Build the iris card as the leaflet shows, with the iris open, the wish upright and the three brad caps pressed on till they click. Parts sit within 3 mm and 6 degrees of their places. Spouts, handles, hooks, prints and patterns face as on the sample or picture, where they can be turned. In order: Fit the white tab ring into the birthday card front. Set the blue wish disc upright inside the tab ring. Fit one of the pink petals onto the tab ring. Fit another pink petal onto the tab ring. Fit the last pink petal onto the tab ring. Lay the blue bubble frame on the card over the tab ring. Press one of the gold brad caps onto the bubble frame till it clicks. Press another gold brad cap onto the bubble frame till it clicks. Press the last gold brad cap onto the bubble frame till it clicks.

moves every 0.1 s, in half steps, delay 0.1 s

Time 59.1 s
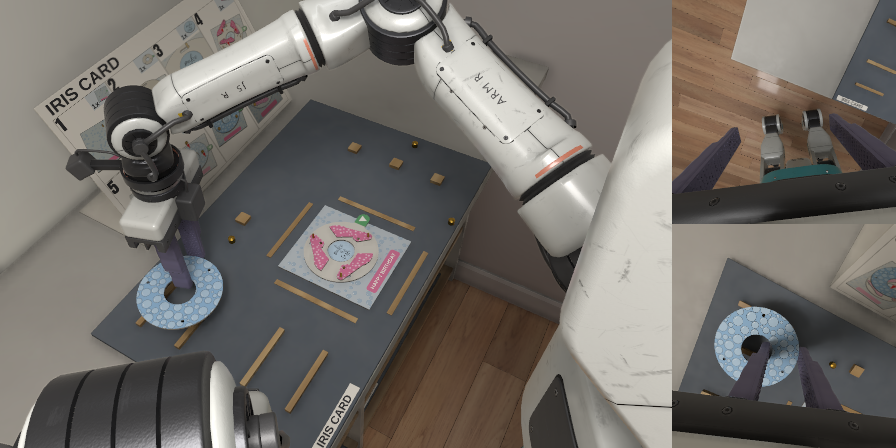C551 R448663364499600500521500598040e521578386 L483613260500600500500500600128e501558188

R606494546500512498500e602532563
R606498546500514498500e605552559
R608500546500514498500
R608502546502512498500
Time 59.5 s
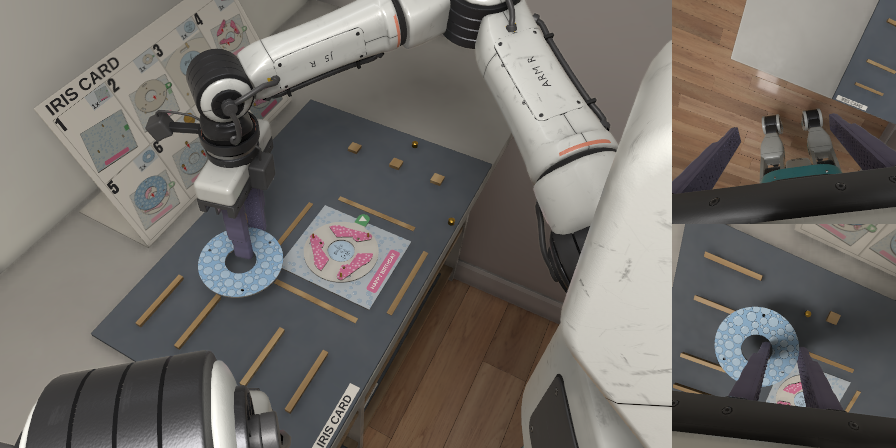C551 R471661374499600500530501595040e546590400 L484613260500600500500500600128e501558188

R604506543502512498500
R599510542502512498500e576664500
R590526537501510496500e568626485
R577542532501508496500e566572481
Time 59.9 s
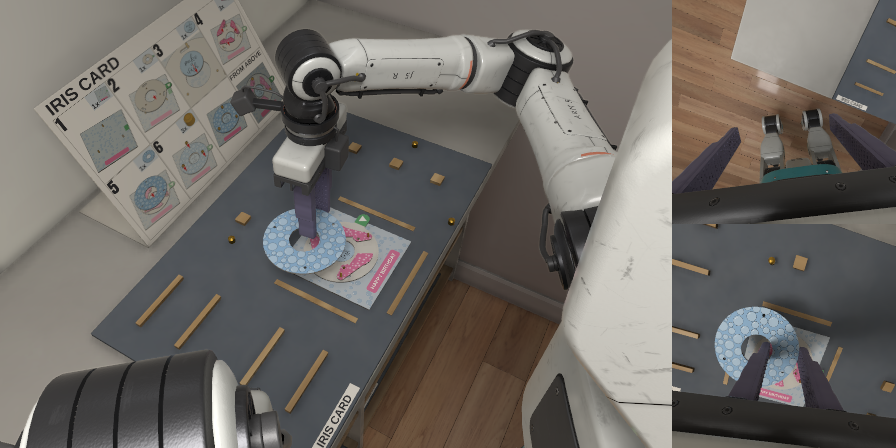C551 R495664383498600499539501592040e564623401 L484613260500600500500500600128e501558188

R548542522501506496500e549524489
R519534510e526494498
R503518503e509488502
R500506502
